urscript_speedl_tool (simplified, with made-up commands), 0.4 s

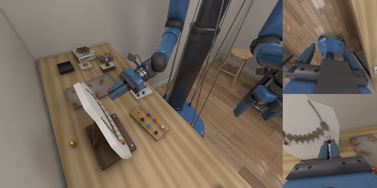R -96 370 330, -79 31 -53, -55 0 83, 11. L 426 387 269, 0 100 0, -99 0 13, 94. Base. Camera 509, 3 74 67, 100 -4 0

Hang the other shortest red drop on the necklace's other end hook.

right: speedl(in_tool([0.012, 0.002, 0.021, 0.00, 0.00, 0.00]), a=5)
right: rq_move(255)
left: speedl(in_tool([0.000, 0.000, 0.000, 0.00, 0.00, 0.00]), a=5)
left: rq_move(0)
set_base([0.000, 0.000, 0.000])
